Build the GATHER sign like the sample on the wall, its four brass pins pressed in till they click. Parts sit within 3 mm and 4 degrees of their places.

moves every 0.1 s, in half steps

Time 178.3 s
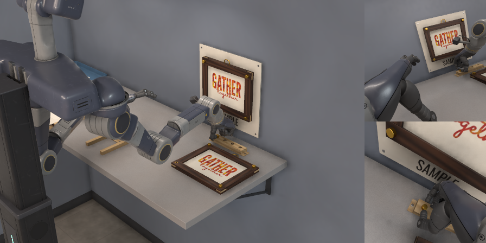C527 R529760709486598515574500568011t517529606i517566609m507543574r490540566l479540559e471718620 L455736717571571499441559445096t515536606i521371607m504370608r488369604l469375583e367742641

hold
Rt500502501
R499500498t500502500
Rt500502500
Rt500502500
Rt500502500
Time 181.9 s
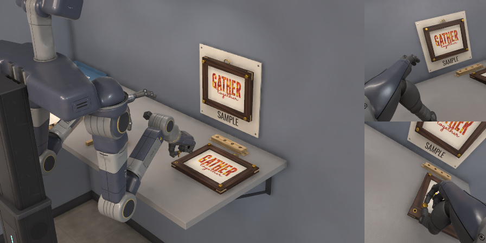C527 R489751660489598518573495568002t517536606i519560607m507545563r490543556l478542551e443742576 L455736717571571499441559445096t515536606i521371607m504370608r488369604l469375583e367742642

R490514501
hold
hold
hold
hold
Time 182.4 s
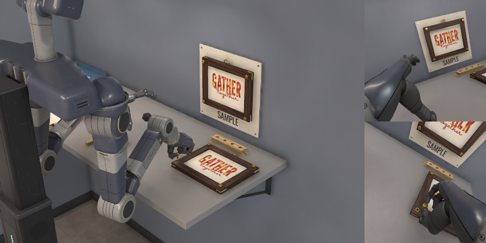C527 R488752661489598518573496568002t517536606i519560607m507545563r490543556l478542551e442742574 L455736717571571499441559445096t515536606i521371607m504370608r488369604l469375583e367742642

hold
R495510503
R492518508
R493518504
R498514499
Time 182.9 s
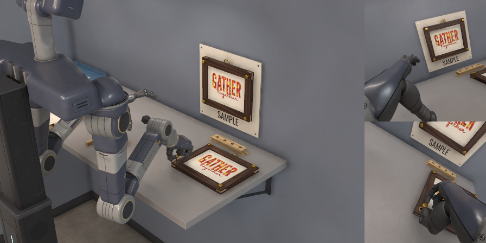C527 R487756662489598517573496568002t517536606i519560607m507545563r490543556l478542551e442742573 L455736717571571499441559445096t515536606i521371607m504370608r488369604l469375583e367742642

R499510498
R499510498
R499510498
R498508499
hold
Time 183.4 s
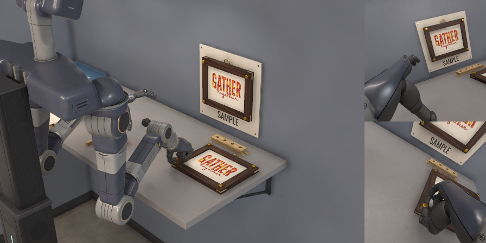C527 R487758662489598518573496568002t517536606i519560607m507545563r490543556l478542551e441742572 L455736717571571499441559445096t515536606i521371607m504370608r488369604l469375583e367742642

R499502498t503511495
hold
hold
R500500500
R501502502
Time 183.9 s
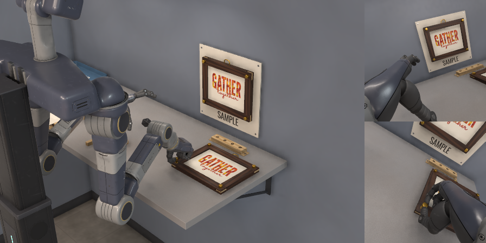C527 R488758662489598518573496568002t519536606i519560607m507545563r490543556l478542551e441742572 L455736717571571499441559445096t515536606i521371607m504370608r488369604l469375583e367742642

R500504500
R499506498
R499508498
R499510498
R499510498
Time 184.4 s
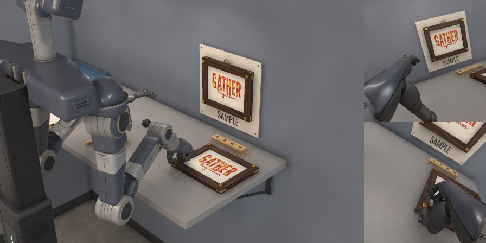C527 R488759662489598518573496568002t519536606i519560607m507545563r490543556l478542551e441742572 L455736717571571499441559445096t515536606i521371607m504370608r488369604l469375583e367742642

Rt500508496i500493497
Rt500503499i500498499
Rt500499500i500501500
R499502498t500498500i500502500
Rt500496500i500503500
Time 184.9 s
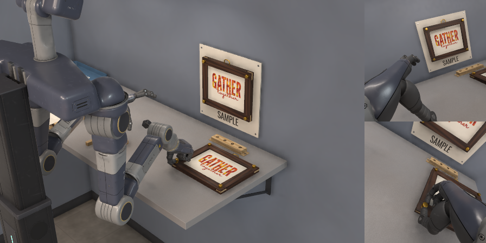C527 R488760662489598518573496568003t519535606i519561606m507545563r490543556l478542551e441742572 L455736717571571499441559445096t515536606i521371607m504370608r488369604l469375583e367742642

Rt500495502i500504500
Rt499492502i499505501m500499505r500498504l500498503
Rt499494501m500498507l501497505
Rt499496499m500499508r500498507l500499503
Rt499499499m500500506l501499505
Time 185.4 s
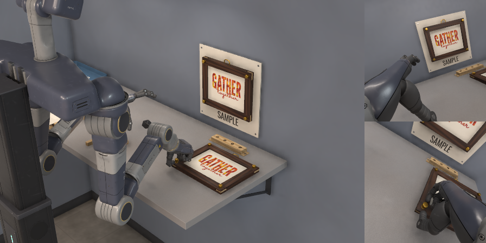C527 R488760662489598517573496568014t518527607i518567607m507543570r490541561l478540555e441742572 L455736717571571499441559445096t515536606i521371607m504370608r488369604l469375583e367742642

Rm500500505r500500502
Rr500500502l501499504
R500494500r500500502l500500502
R499476498
R500460500r500500502l500500501
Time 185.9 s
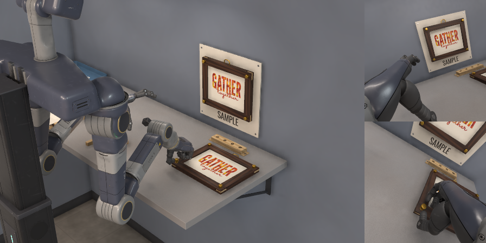C527 R488756663489598518573496568013t517527607i518567607m507543574r490541565l478539559e442742573 L455736717571571499441559445096t515536606i521371607m504370608r488369604l469375583e367742642

R510470514
R521492525r500499501
R515510517
R505520505
R498524499
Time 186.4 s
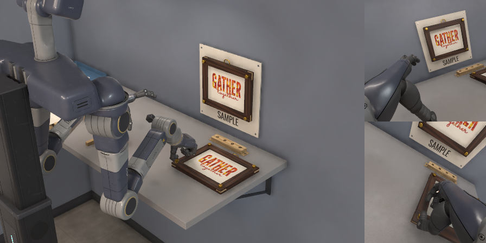C527 R491757667489598518573496568013t517527606i518567607m507543574r490540566l479539560e444742578 L455736717571571499441559445096t515536606i521371607m504370608r488369604l469375583e367742642

R495526495
R495534495t500499501
R495538497
R496532499
R498528499t500496504
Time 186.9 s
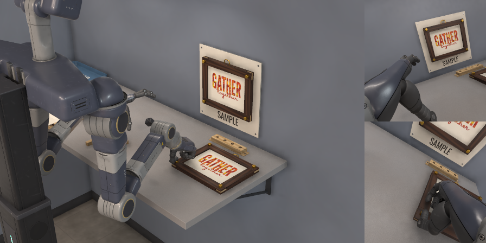C527 R490760666489598518573495568011t517529602i518567607m507543574r490540566l479539560e443742576 L455736717571570499441559445096t515536606i521371607m504370608r488369604l469375583e367741642

Rt500495505
Rt500495506
R498524499t500494507
R500510500t500494508
R504496501
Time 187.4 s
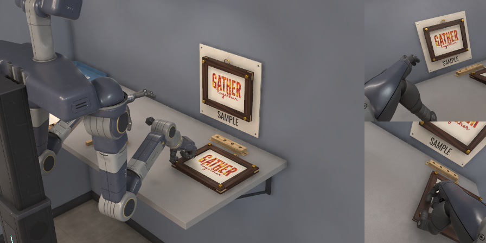C527 R491759667489598518573496568013t517527605i518567607m507543574r490540566l479539560e443742577 L455736717571571499441559445096t515536606i521371607m504370608r488369604l469375583e367742642

R505482503t500494507
R502468499t499495505
R501448489t500499501
R503438474504500499500t500499497i499504500
R511442449512500497500t499492498i498513502
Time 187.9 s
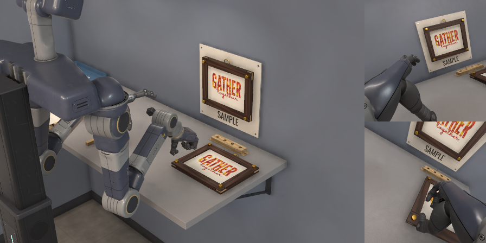C527 R492747664489597520573494568019t517522609i517569608m507543574r490540566l479539560e445742580 L455736717571571499441559445096t515536606i521371607m504370608r488369604l469375583e367742642

R519450423517500495500t497487506i498517509
R523458409519500495500t497489506
R523464407521498494500t498494505i499506506
R523468407519498495500t499498502
R523472407519498495500t500499501
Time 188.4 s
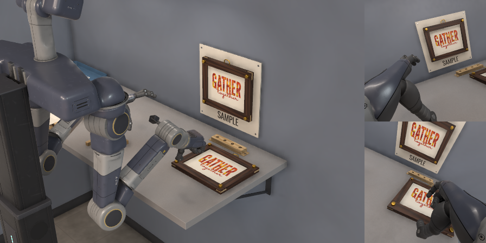C527 R499736639494592538572478566039t514510615i515584617m507543574r490540566l479539560e436742567 L455736717571571499441559445096t515536606i521371607m504370608r488369604l469375583e367742642

R522476405519496495500t501500501
R522478405519496495500t501500500
R524482404519496495500
R523488403520496497500
R523492403520494497500
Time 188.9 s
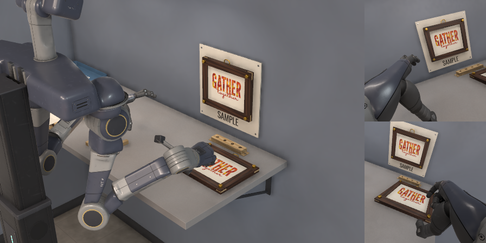C527 R506731613497584554568462562039t515509616i515584617m507543574r490540566l479539560e428740566 L455736717571571499441559445096t515536606i521371607m504370608r488369604l469375583e367742642

R524494404521494494500
R524496404521494494500
R521498409517494495500
R512500445512496497500
R504500484504498499500
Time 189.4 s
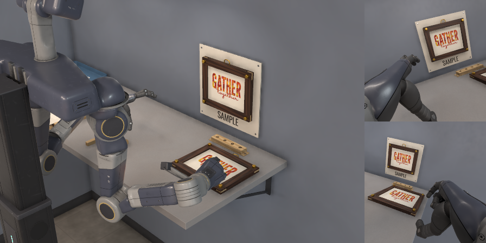C527 R512730593499575566564450558039t515509616i515584617m507543574r490540566l479539560e441742577 L456736717571571499441559445096t515536606i521371607m504370608r488369604l469375583e367742642

hold
hold
hold
R498500501
hold
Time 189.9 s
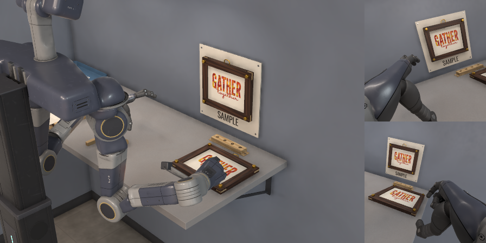C527 R512730593498575566564450558039t515509616i515584617m507543574r490540566l479539560e442742577 L455736717571571499441559445096t515536606i521371607m504370608r488369604l469375583e367742642

hold
hold
hold
hold
hold
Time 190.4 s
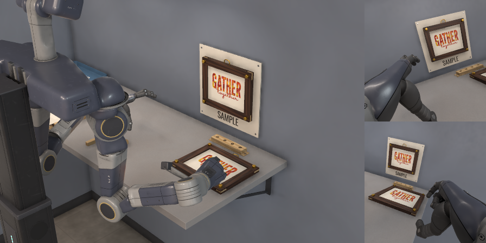C527 R512730593498575566564450558039t515509616i515584617m507543574r490540566l479539560e442742577 L455736717571571499441559445096t515536606i521371607m504370608r488369604l469375583e367742642

done
